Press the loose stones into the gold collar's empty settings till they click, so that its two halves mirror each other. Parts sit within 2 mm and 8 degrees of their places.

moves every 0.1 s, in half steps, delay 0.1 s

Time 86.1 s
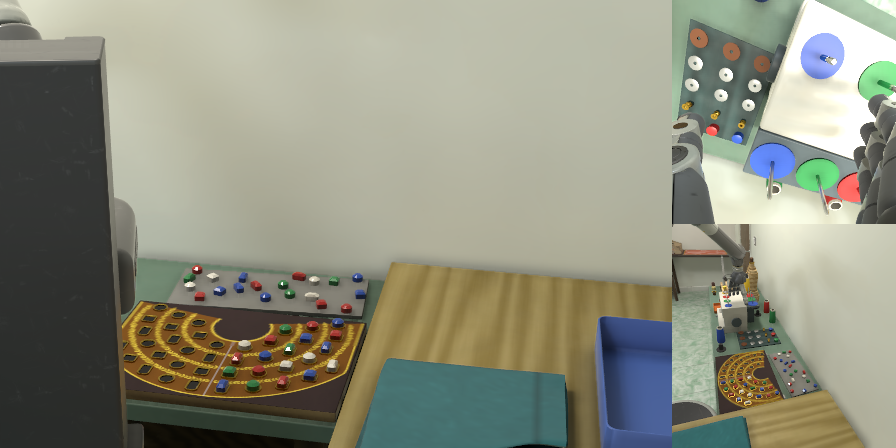C522 R342657687500600500401500486152t500408676i530590678m500590678r470590678e371531612

hold
R500494500
R500480500e500482500
R500464500e500464500
R501458502e500456500
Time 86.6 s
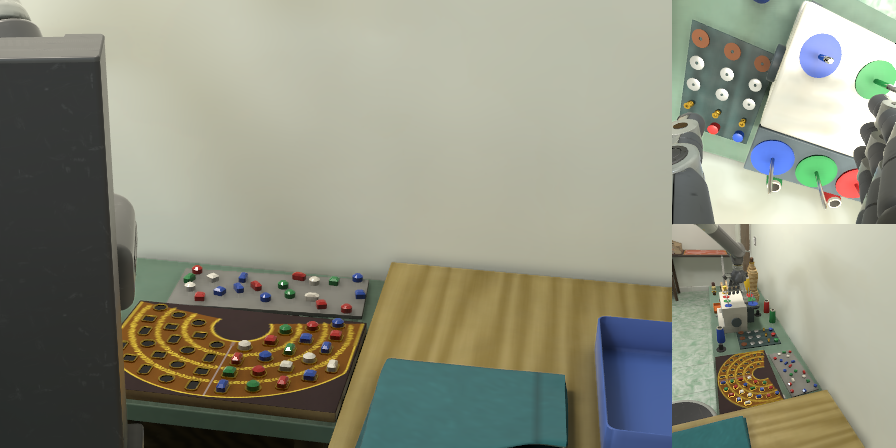C522 R342654687500600500401500486152t500408676i530590678m500590678r470590678e371530612

R503464500e498460501
R500476500e498472501
hold
hold
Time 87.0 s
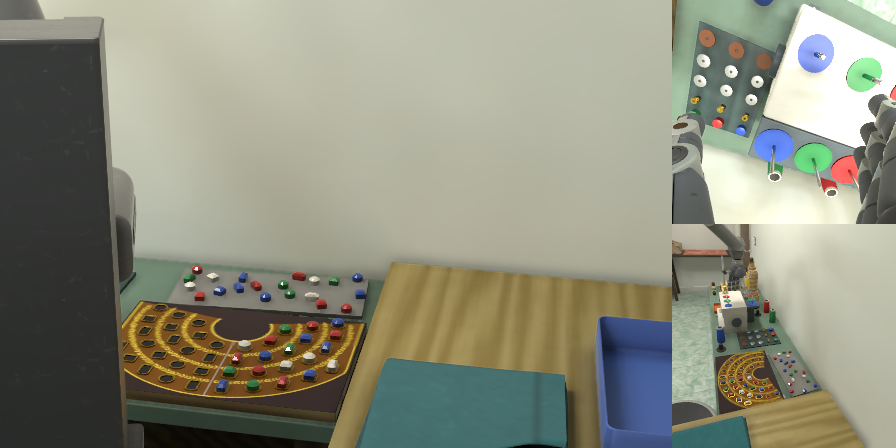C522 R342647687500600500401500486152t500408676i530590678m500590678r470590678e371522612

hold
hold
hold
B500500499
B501500493
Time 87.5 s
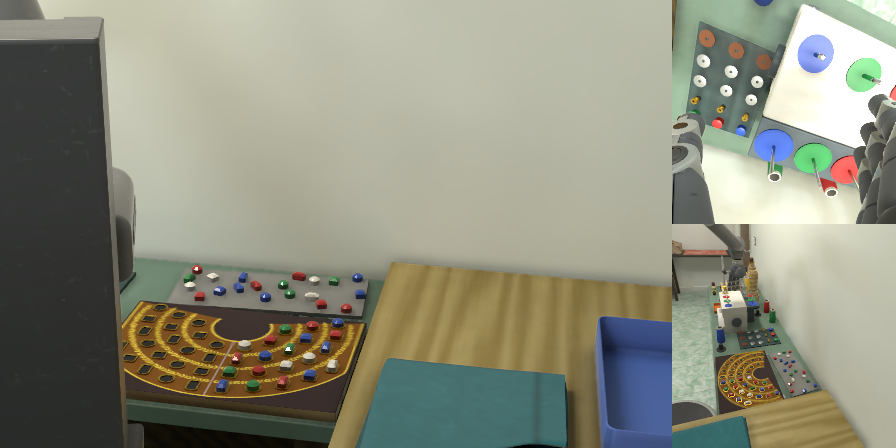C522 R342647687500600500401500486152t500408676i530590678m500590678r470590678e371522612

B502500483
B502500472
R504500502 B503500463
R506498501 B504500455
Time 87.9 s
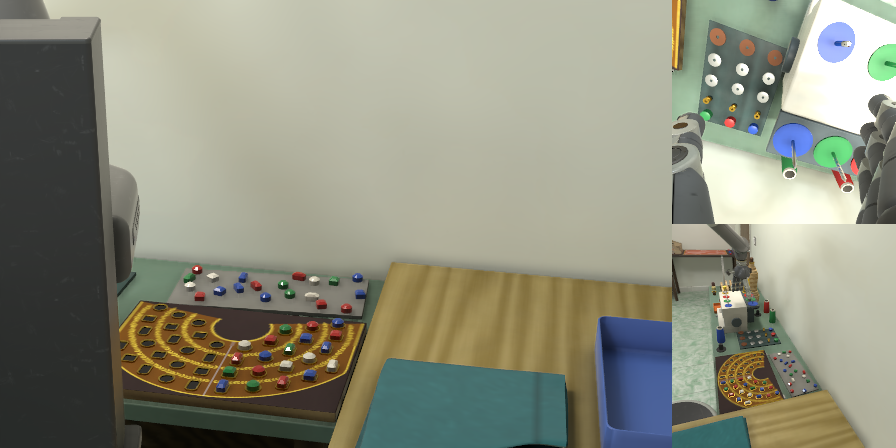C522 R351647693500600500400500492152t500408676i530590678m500590678r470590678e374522615

B505500447
B505500440
B506500434
R503500500 B507500428
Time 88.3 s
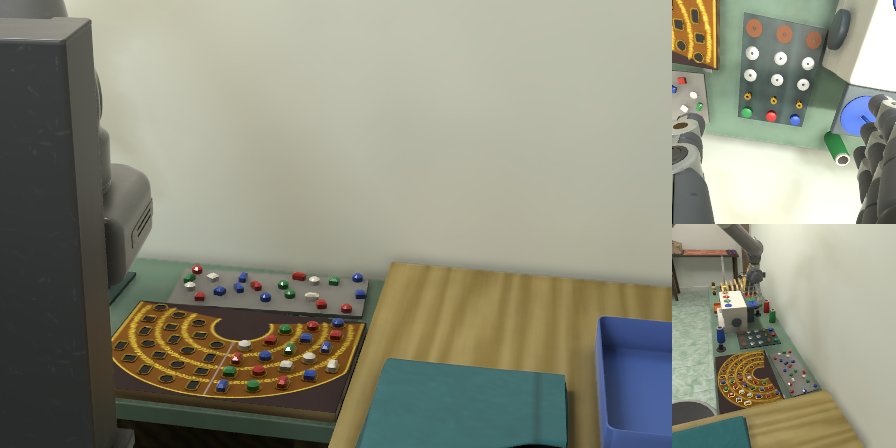C522 R382647705500600500401500511152t500408676i530590678m500590678r470590678e391521625

B507499424
B507499422
B507499422
B507499421
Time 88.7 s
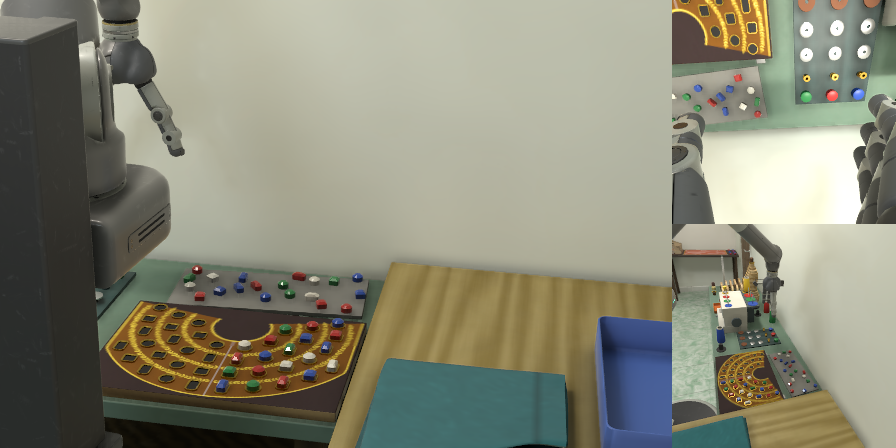C522 R418647712500600500405500532152t500408676i530590678m500590678r470590678e407521630

B507499422
B507499425
B506499429
B506499433
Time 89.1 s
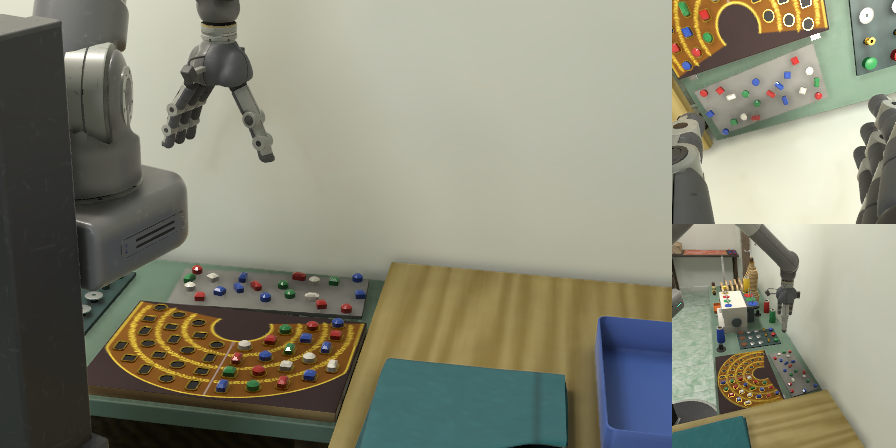C522 R458647710500600500415500553152t500408676i530590678m500590678r470590678e429521633

B505499439
B505499446
R497500500 B504500454
B503500463
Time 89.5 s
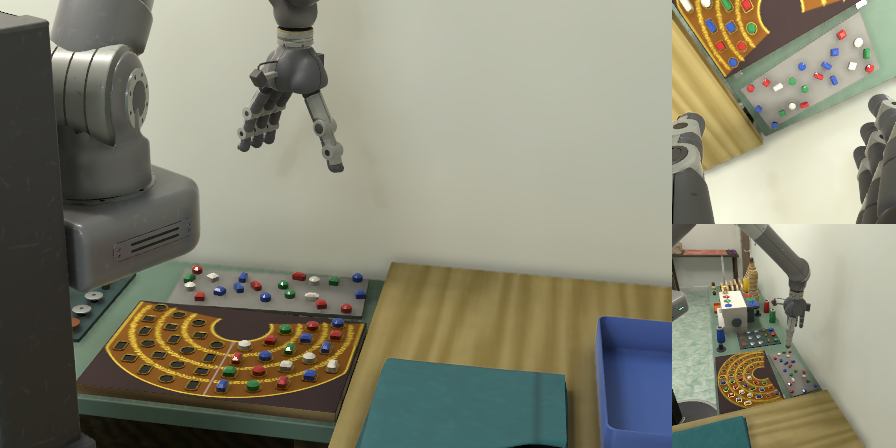C522 R488647702500600500426500567152t500408676i530590678m500590678r470590678e446521632

B503500471
R498498501 B502500480
R498500501 B501500491
R496500501
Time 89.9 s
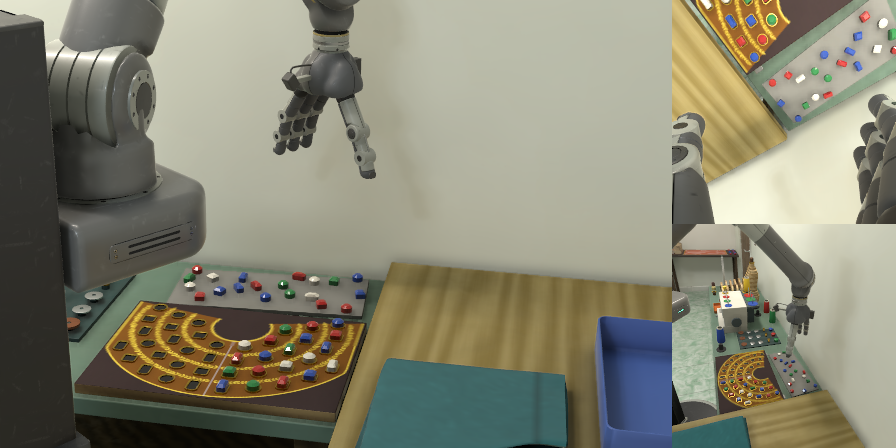C522 R500647697500600500432500573152t500408676i530590678m500590678r470590678e454521630

hold
hold
hold
R500500500i500501500r500501500
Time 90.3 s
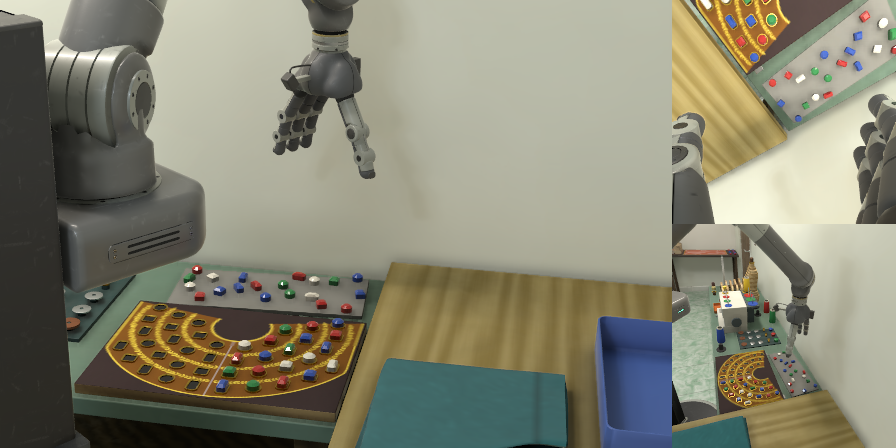C522 R499647697500600500432500573152t500408676i530590678m500590678r470590678e454521630

Ri500508497r500508497
Ri500517491r500517491
Ri500528483r500528483
hold
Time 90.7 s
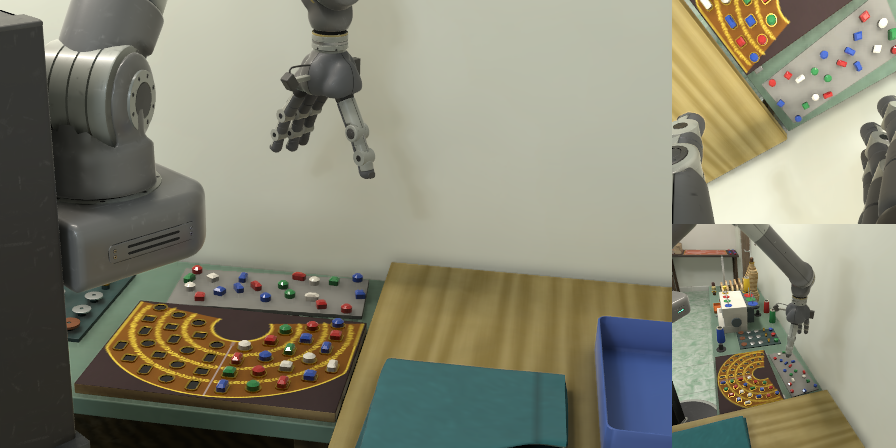C522 R499647698500600500432500573152t500408676i530601673m500590678r470601673e454522630

Ri500518487r500518487
hold
Ri500505496r500505496
hold
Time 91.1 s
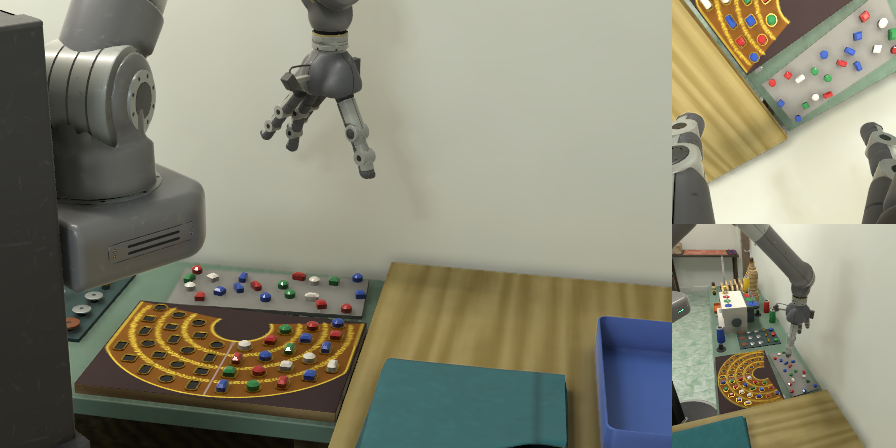C522 R499647698500600500432500573152t500407676i530625657m500590678r470625657e454522630

R498500501500498500500t500506500m500494500
R494506505500494500500t500512500m500488500
R489512509501490502500t500511500m500489500
R486514511501488502500t500510499m500490499
R487512513500486500500t500508499m500490499
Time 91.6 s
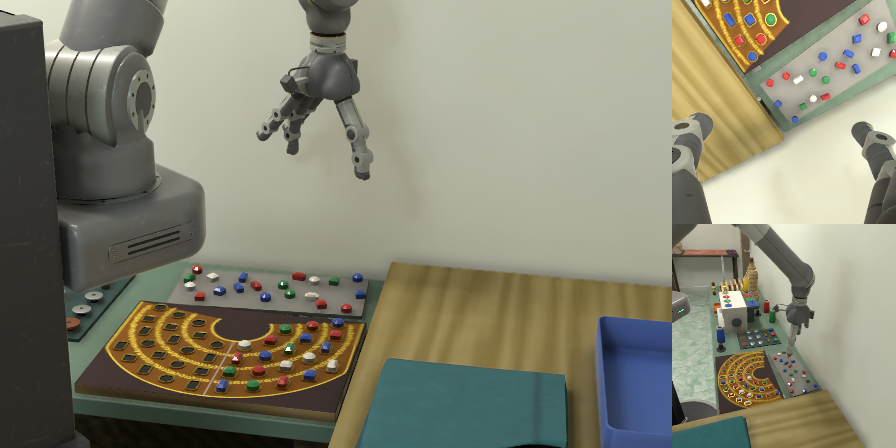C522 R498649699499600500428499569136t500418676i530624658m500578679r470624658e455523631

R486514514500480500500t500507500m500489500
R483518514501476502500t500506500m500488500
R481520515503474503500t500507500m500488500
R483518517503472503500t500507500m500488500
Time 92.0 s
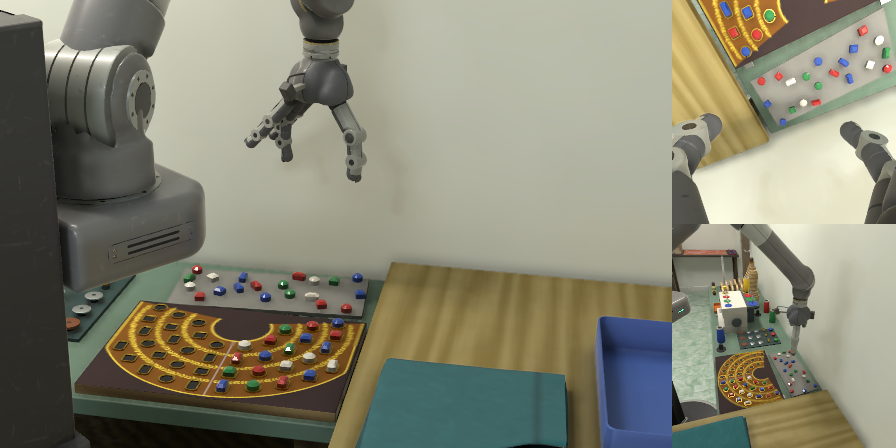C522 R494653702498600500418498557115t500427676i530624658m500565678r470624658e456525633

R481518518501472502500t500508500m500488500
R483520517501472502500t500508499m500488500
R483520517501472502500t500509500m500488496
R483518517501472502500t500509499m500488490
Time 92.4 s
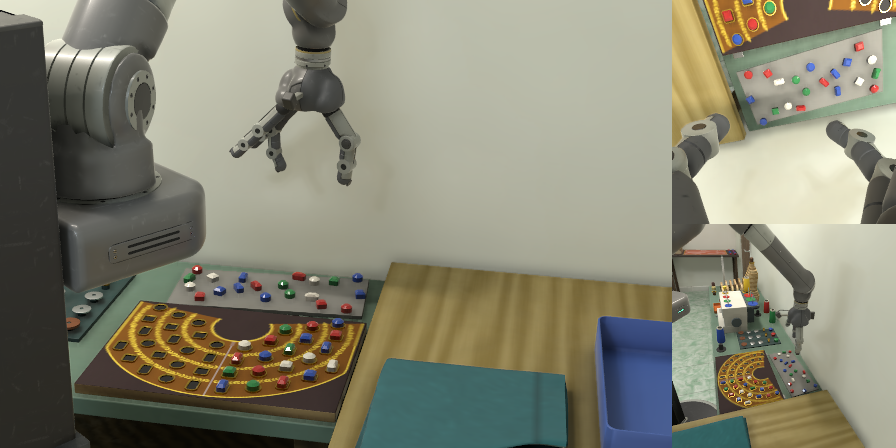C522 R490656706497600501408497540095t500434676i530624658m500552678r470624658e457528634

R484520515501474502500t500510500m500487484
R484520513501478502500t500510500m500488486
R489516512501486502500t500510500m500489491
R489516509501490502500t500512494m500490497
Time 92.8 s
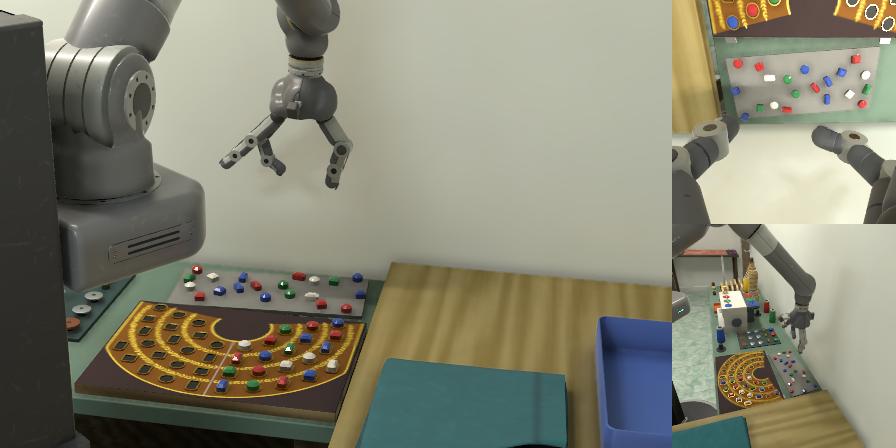C522 R487661709496600501402496521067t500444676i530624658m500535663r470624658e459531637

R489516509501490502500t500512489m500488499
R492514509500492500500t500512485m500495500
Rt500513487m500495500
Rt500510491m500497500
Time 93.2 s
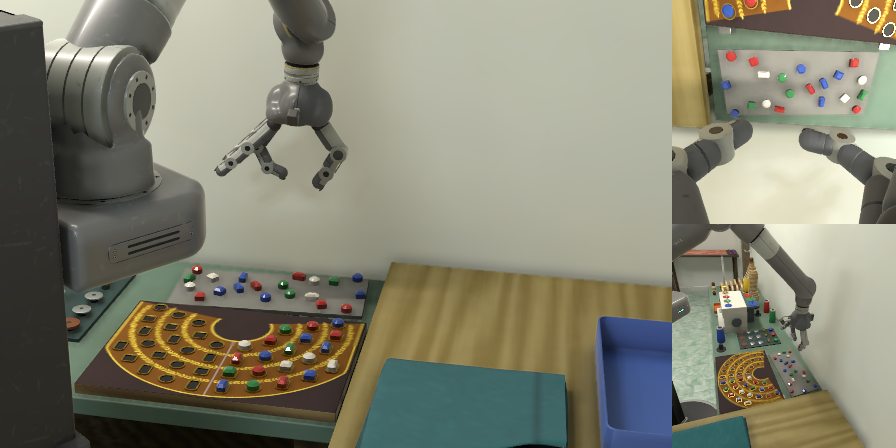C522 R485664711495600500401495513038t500461664i530624658m500523660r470624658e460535639

R499498498t500507496
Rt500505499m500498500
Rt500505501
Rt500507501
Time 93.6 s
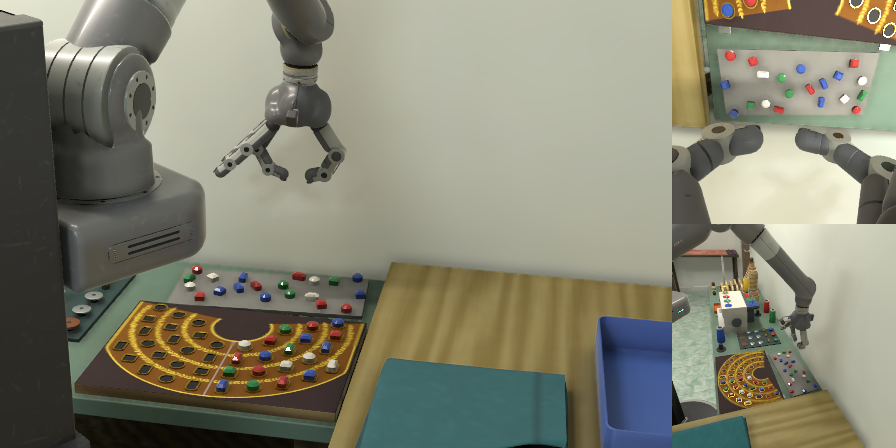C522 R484664711495600501401495514027t500470657i530624658m500520660r470624658e460534638

hold
Rt500505500
Rt500500499m500497499
Rt500501500m500499500
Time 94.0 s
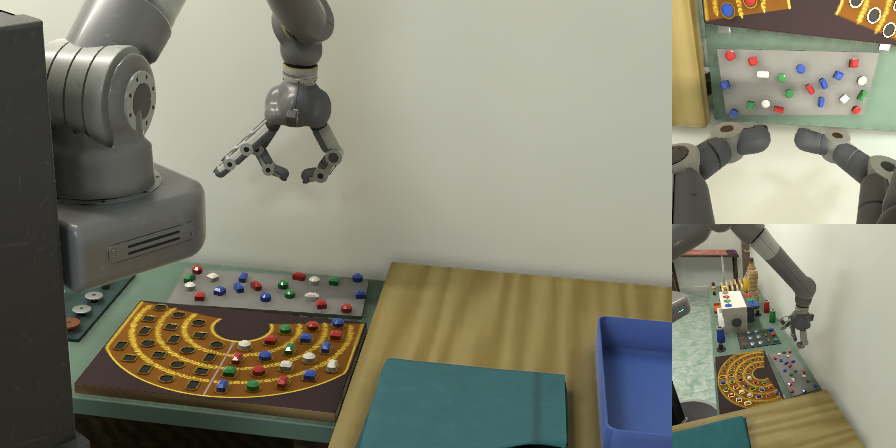C522 R484664711495600501401495514019t500476658i530624658m500519660r470624658e460534638

R500502500t500501499m500497499
R492514506t500501500m500499500
R482532512t500502499m500497499
R468554518t500506498i500497502m500492497r500497502e481536528
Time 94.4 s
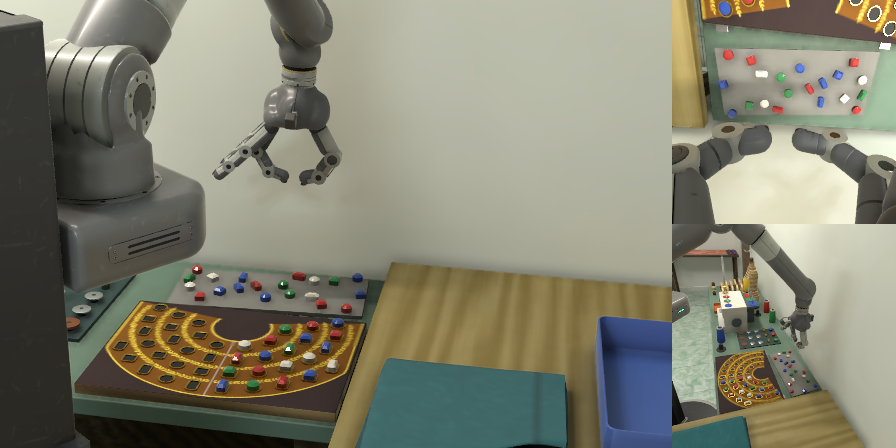C522 R483666712495600501401495514017t500477658i530624658m500517659r470624658e459535639

R459570523500500497500t500501500i500501499m500501500r500501499
R454578526t500503499i500500499m500496499r500500499
R453580525500502497500t500501501m500504502
R456580525500502497500i500505496r500505496
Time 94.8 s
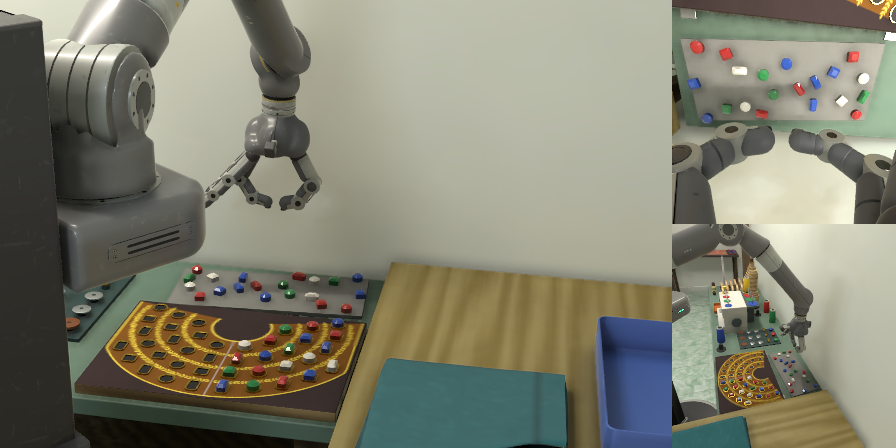C522 R473684718497600500401497515010t500480657i530619662m500514658r470619662e454549648

R454578526502502496500i500503497r500503497
R453578525502500496500
R458576524500500497500i500505496r500505496
R467566519i500505496r500505496
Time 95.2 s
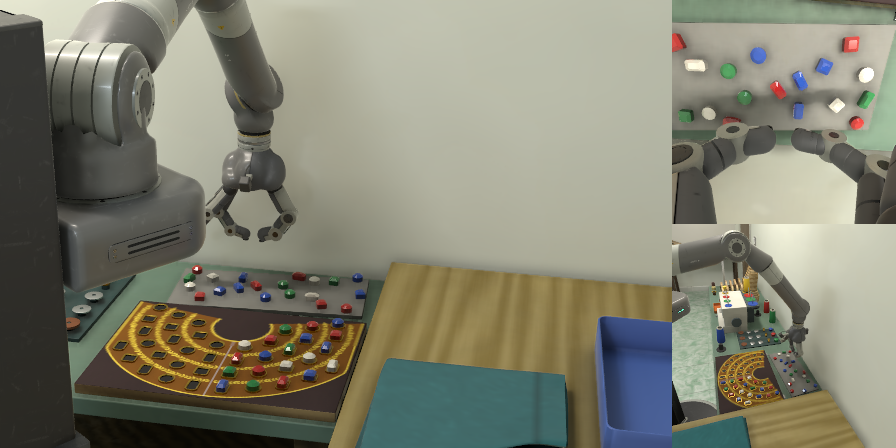C522 R465700723499600499401499515013t500481658i530618662m500517660r470618662e449560653

R477550513502500499500
R488526507i500504496r500504496
R496508501i500502498r500502498
hold
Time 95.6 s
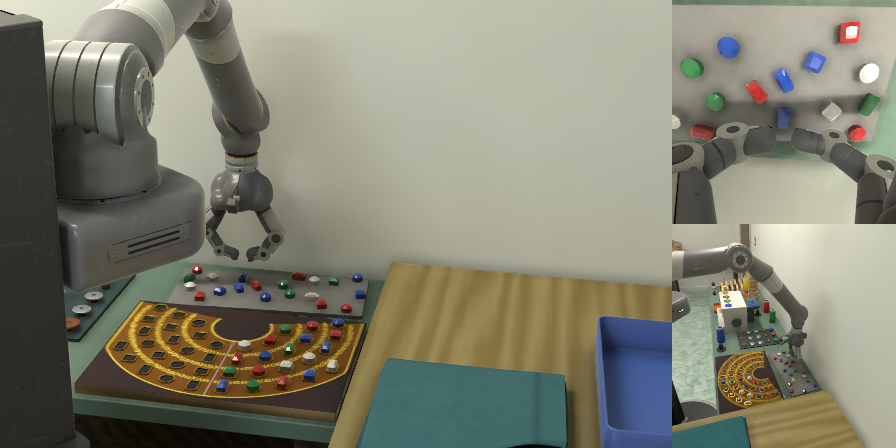C522 R460709726500600499401500515013t500481658i530624658m500517660r470624658e446572656

hold
hold
hold
R500496503500510500500t500499500m500502500
R499494506500520500500
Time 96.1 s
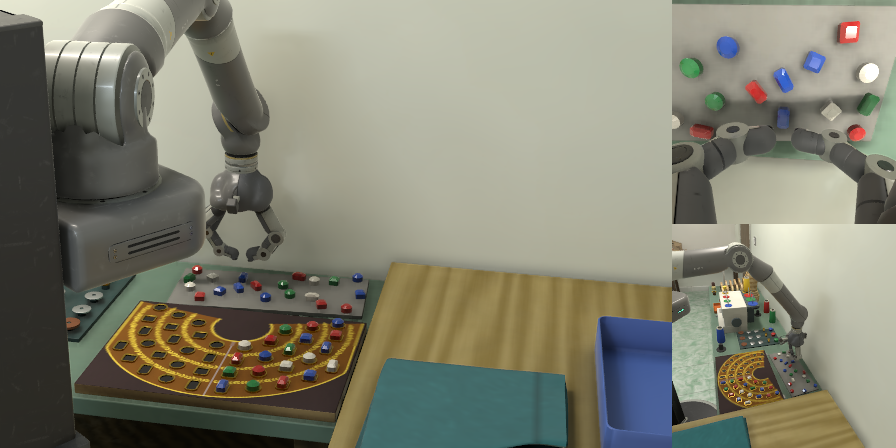C522 R460709726500600500401500515013t500481658i530625657m500517660r470625657e446571656

R498498504500522500500
R498506501500520500500
R500506500500512500500
hold
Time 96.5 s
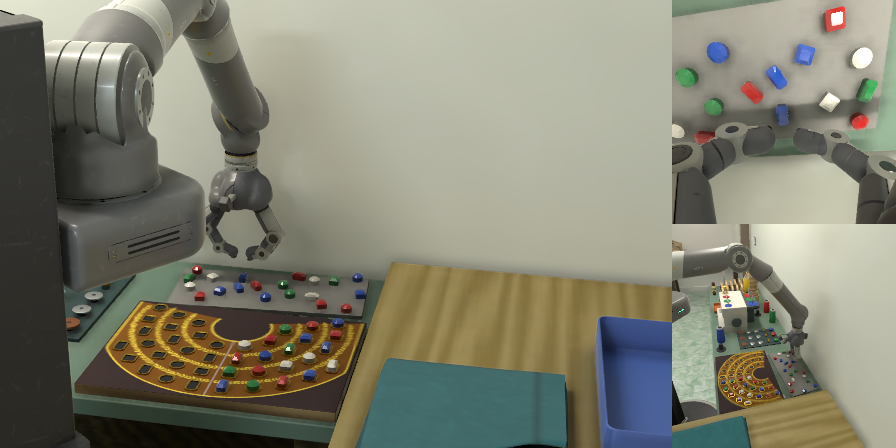C522 R460709727500600500405500530015t500480658i530625657m500519660r470625657e444572657

hold
hold
R500500500
R500502500
R500512500
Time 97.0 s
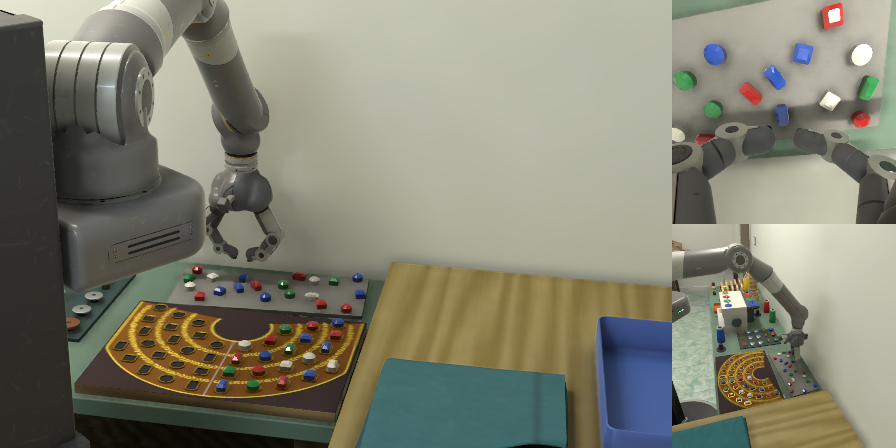C522 R460709727500600500405500532015t500480658i530625657m500519660r470625657e444572657

R500522500
R502530499
R500528500
R499524498
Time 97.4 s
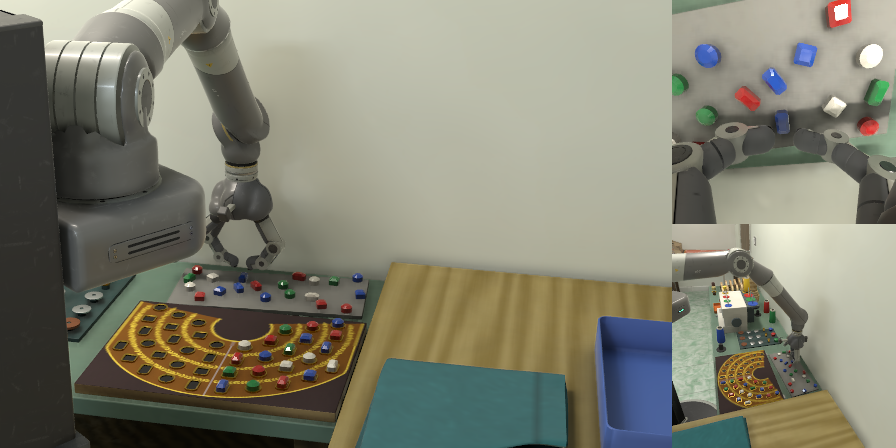C522 R460714727500600500405500532016t500480658i530625657m500519660r470625657e445576657

R500518500e490518503
R500512500e491512502
R500508500e497506500
R500504500e504502499
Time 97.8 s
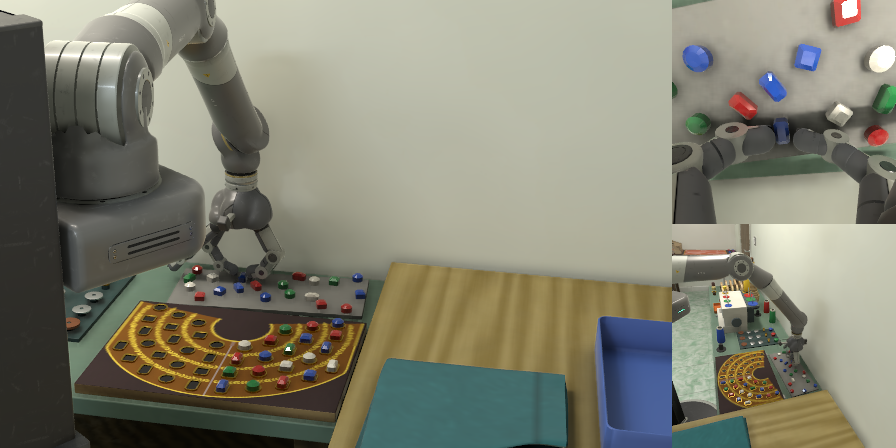C522 R460718727500600500405500532016t500480658i530625657m500519660r470625657e444580657

Re504500499
hold
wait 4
R502498499
hold
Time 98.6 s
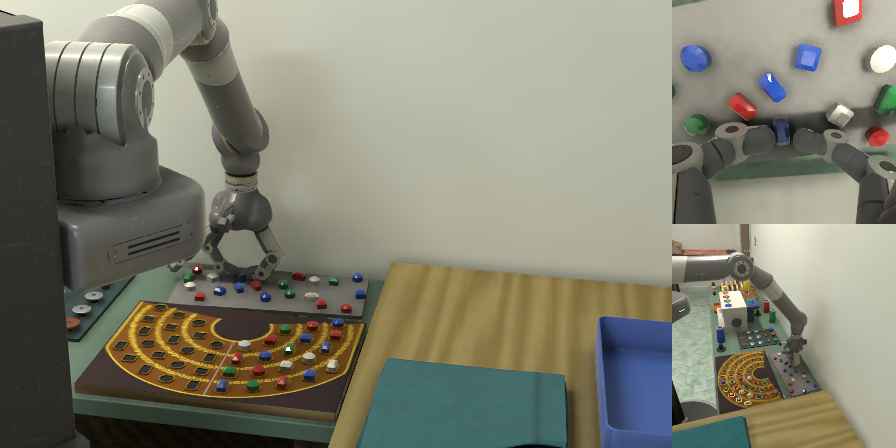C522 R460718727500600500405500532016t500480658i530625657m500519660r470625657e444581657

hold
hold
Rt500505500m500495500
hold
Rt500505500
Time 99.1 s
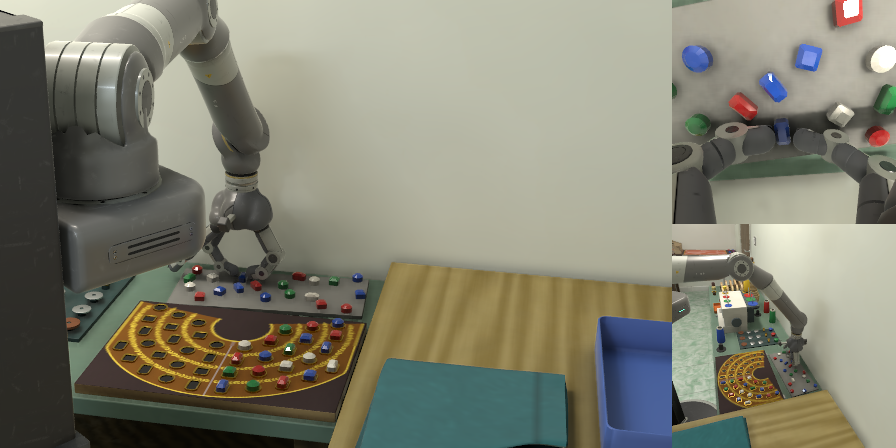C522 R460718727500600500405500532014t500480658i530625657m500518660r470625657e444580657

Rt500504500m500495500
Rt500503500m500495500
Rt500499499i500499501m500499499r500499501
Rt500499499i500497503r500497503
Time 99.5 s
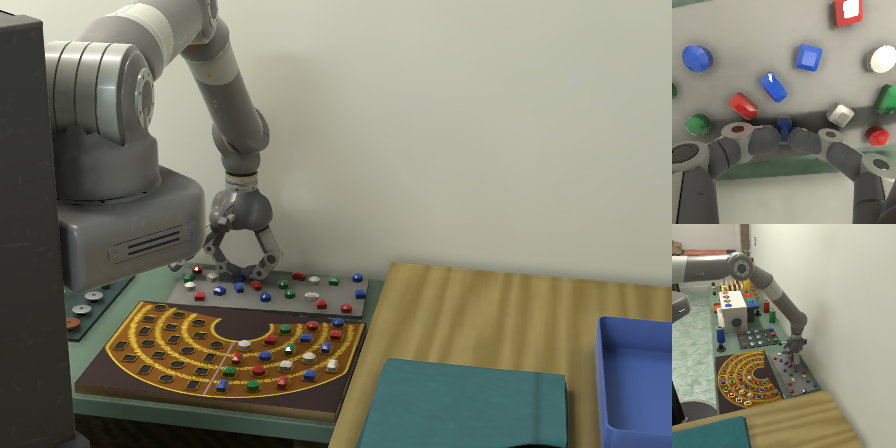C522 R460718727500600500405500532006t500484659i530625657m500514661r470625657e444580657

Ri500495504r500495504
Rt500501500i500497503m500498500r500497503
Rm500498500
Ri500498502r500498502
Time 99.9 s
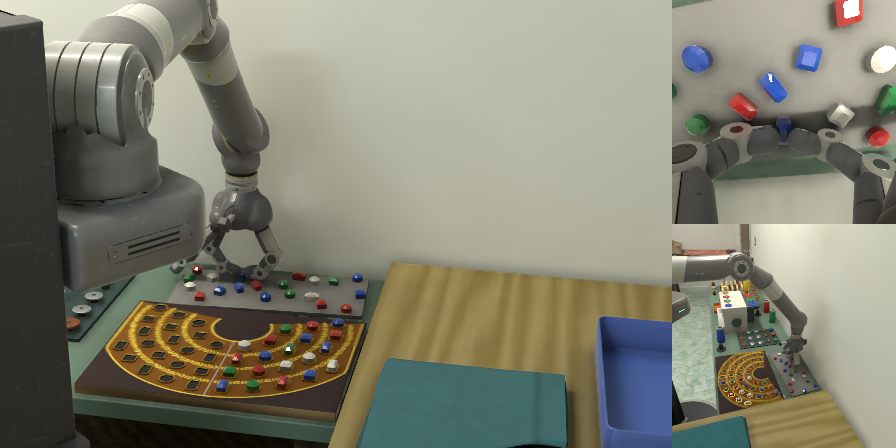C522 R460718727500600500405500532006t500483658i530621660m500513660r470621660e444580657

Ri500499501r500499500
R500496500
R501484492i500501499r500501499
R500468477t500501499
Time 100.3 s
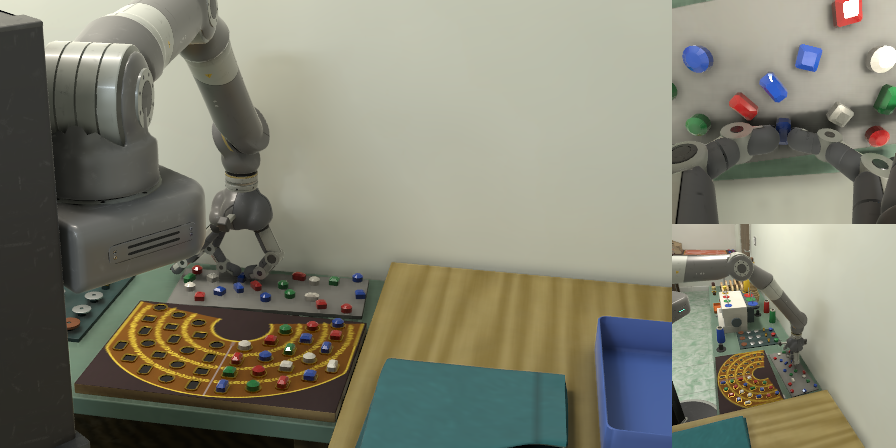C522 R460718727500600500405500532006t500484658i530620661m500513660r470617663e444580657

R497460451
R493464424500498500500
R492474404
R490482395500498500500
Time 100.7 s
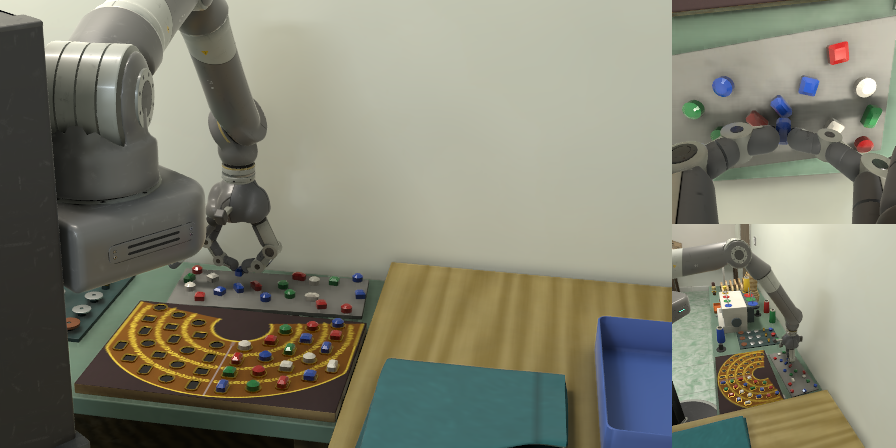C522 R459710714500600501405500531006t500484658i530618663m500513660r470618663e445560654

R492488394497496500500
R492492394497496500500
R490494395
R492494394498496501500
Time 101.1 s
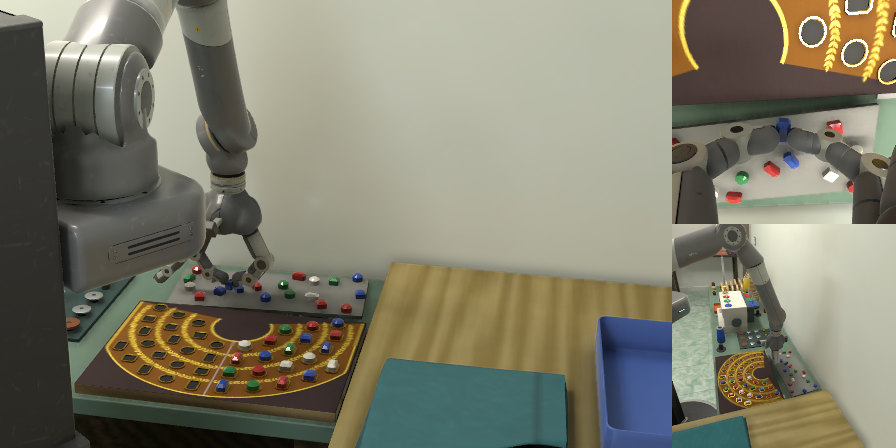C522 R457707691500600501404500529006t500484658i530618663m500513660r470618663e446547649

R492494394
R492496394497496500500
R490496392
R489496394500496500500
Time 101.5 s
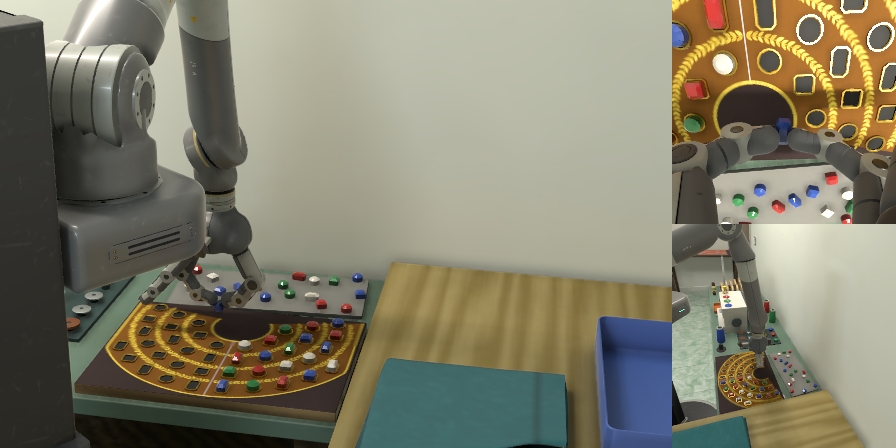C522 R455706670500600500404500526006t500484658i530618663m500513660r470618663e448541646

R491496397500496500500
R492498394498496501500
R492500394e523498494
R491502397497498500500e524506498
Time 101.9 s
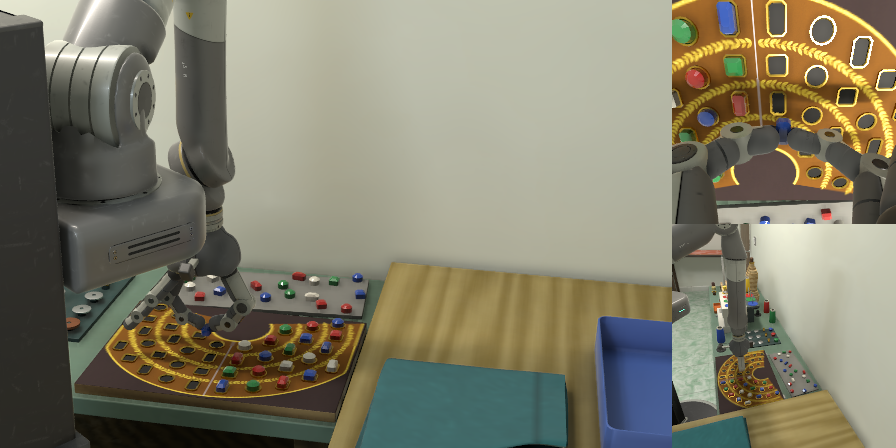C522 R451705644500600501403500523006t500484658i530618663m500513660r470618663e453537642

R493504408e522512502
R495504427e518516503
R495504453e511514504
R497502480e504508502
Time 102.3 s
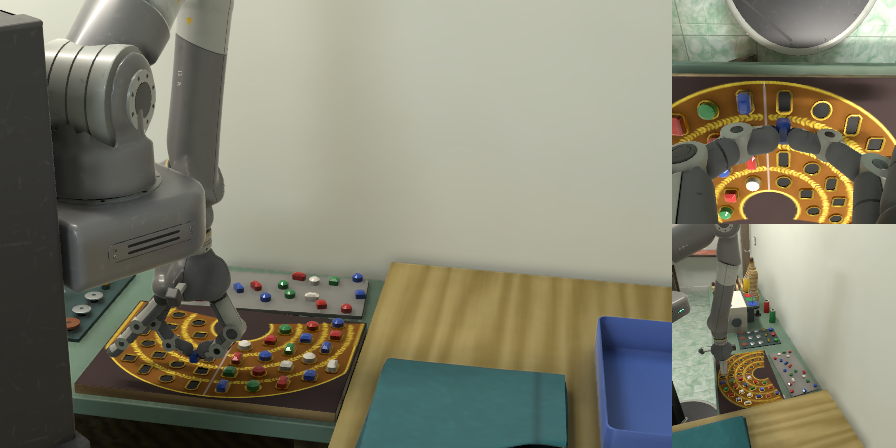C522 R450706626500600500403500523006t500484658i530618663m500513660r470618663e457540643

Re500502500
R501500502
hold
hold
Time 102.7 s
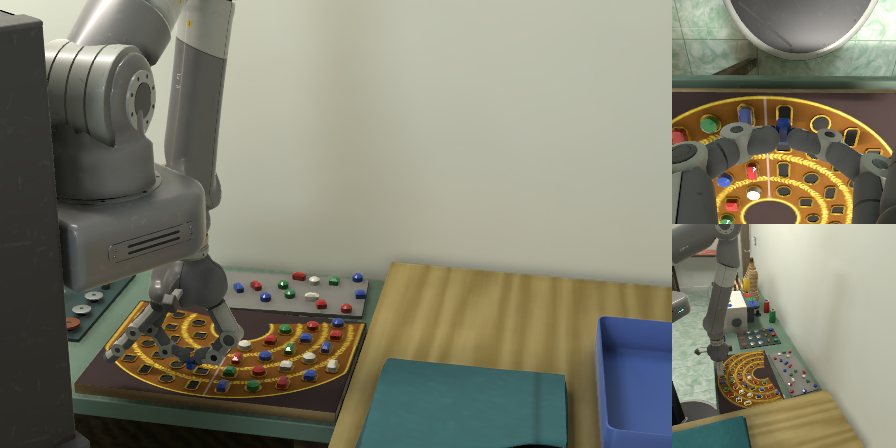C522 R449706624500600499403500522006t500484658i530618663m500513660r470618663e457540643

R500518503500496500500
R498534504501492502500
R498534501500494500500
R500528500
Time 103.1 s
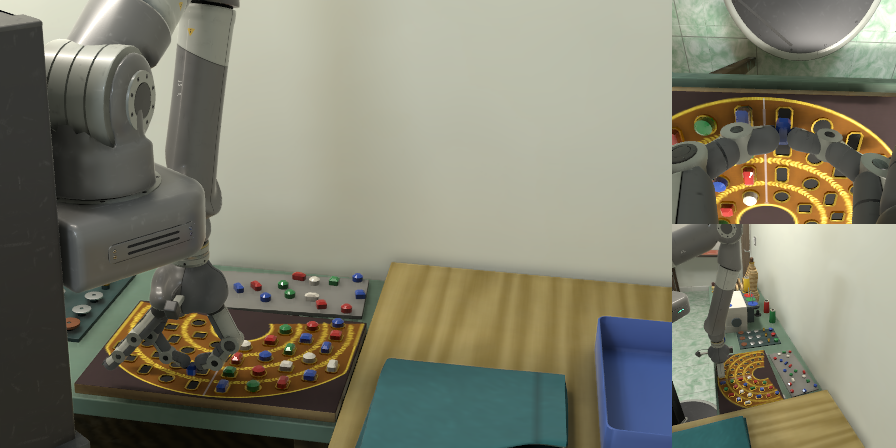C522 R449711625500600500402500519006t500484658i530618663m500513660r470618663e458546646

R499522498
R500516500
hold
Rt500501500m500498499
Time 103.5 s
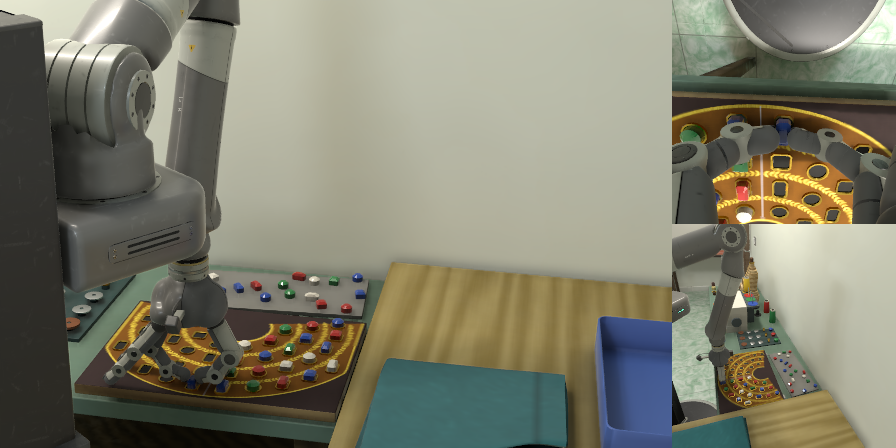C522 R449715625500600499402500519006t500484658i530618663m500513660r470618663e457550648

hold
hold
Ri500501499m500499500r500502499
R500498500t500500499i500501500m500499500r500501500
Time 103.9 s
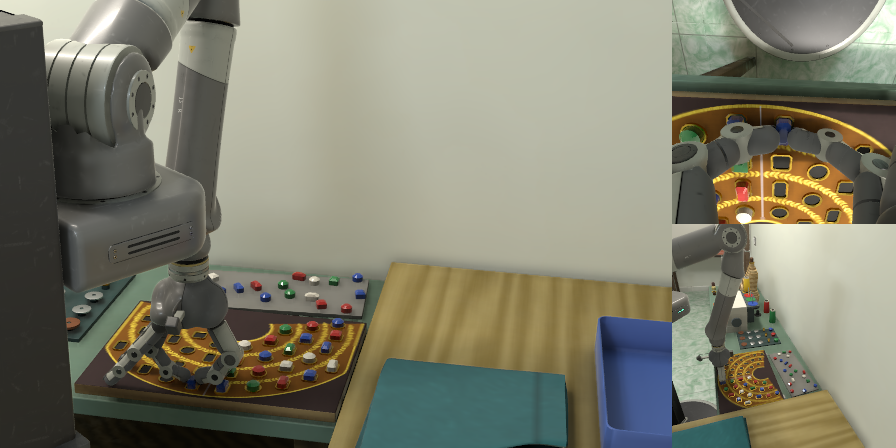C522 R449715625500600499402500519006t500484658i530618663m500513660r470618663e457550648

Rt500498500m500502500
R500496500t500497500i500501499m500503500
R500490500i500502499
R497484500503500503500i500504497m500502500r500504497
